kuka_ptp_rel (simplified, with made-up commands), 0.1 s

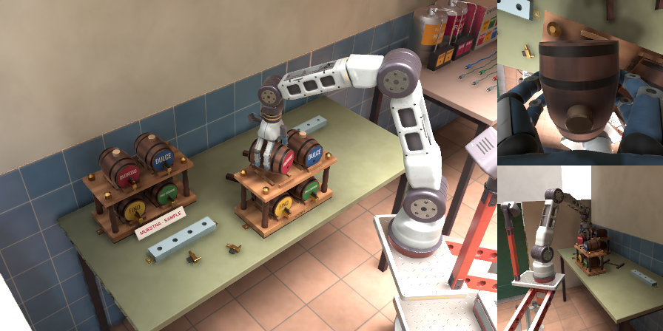R joints 25 16 100 -1 64 101, 760 -215 280, -1 -1 -100, -58 -82 2, 95, tips 19 -56 147, 18 55 147, -18 55 147, -18 -56 147. Torso joints 366. Base. Camera 925 1134 1329, -5 -78 -63, -100 6 0

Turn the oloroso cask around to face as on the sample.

PTP_REL {A1 0.25, A2 0.03, A3 0.26, A4 -0.03, A5 -0.30, A6 3.35}
GRIP(79.6)
